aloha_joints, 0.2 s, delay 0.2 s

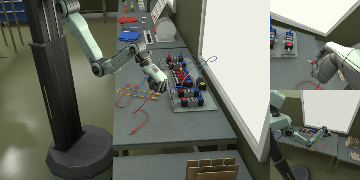R joints 14 30 100 0 -95 -2, 702 -138 154, -4 -1 -100, 98 -21 -3, 0, tips 21 43 128, 25 66 131, 8 54 76, -13 52 67. Torso joints 635. Base. Camera 1142 -1300 906, -38 77 -51, 91 42 -4
[0.248, 0.524, 1.749, 0.005, -1.660, -0.041, 0.00, 0.021, 0.043, 0.128, 0.025, 0.066, 0.131, 0.008, 0.054, 0.076, -0.013, 0.052, 0.067, 0.635, 0.000, 0.000, 0.000]

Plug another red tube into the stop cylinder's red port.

[0.222, 0.523, 1.701, 0.207, -1.494, -0.521, 0.00, 0.025, 0.059, 0.120, 0.028, 0.051, 0.122, 0.008, 0.054, 0.076, -0.013, 0.052, 0.067, 0.635, 0.000, 0.000, 0.000]
